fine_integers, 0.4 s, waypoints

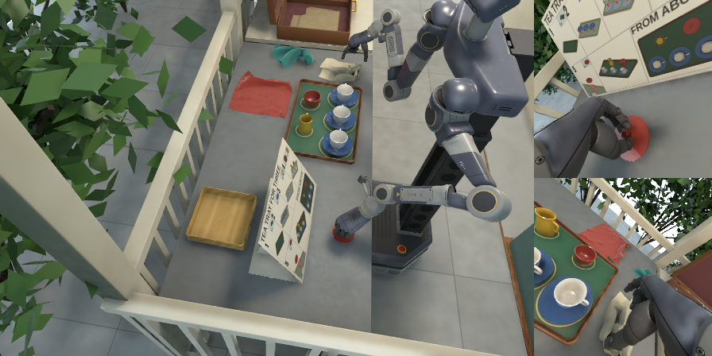R 332 -394 173, 0 0 -100, 100 -1 0, 62, tips 15 -6 124, 15 99 125, 6 44 74, -10 40 66, -21 39 60. L 314 433 30, 0 0 -100, -86 -51 -1, 13, tips 15 -29 125, 24 -56 126, 7 -57 125, -10 -40 66, -21 -39 59. Base. Camera 486 1101 1270, 10 -56 -82, -99 -17 0
33178,-39384,17253,-22241,-22129,-16,6180,1507,-568,12432,1503,9862,12507,605,4361,7398,-969,4014,6588,-2095,3917,5973,31412,43330,3025,-27237,15552,-33,1281,1499,-2883,12472,2387,-5608,12568,656,-5720,12546,-972,-4012,6641,-2098,-3898,5944,0,0,0

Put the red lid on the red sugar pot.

33210,-39362,17261,-22240,-22127,-21,6168,1512,-568,12434,1510,9802,12510,608,4363,7319,-974,4018,6503,-2152,3922,5899,31278,43250,2744,-27308,15567,-1,0,1597,-4120,12185,2315,-5076,12423,645,-5275,12367,-972,-4012,6341,-2097,-3898,5744,-6,2,1
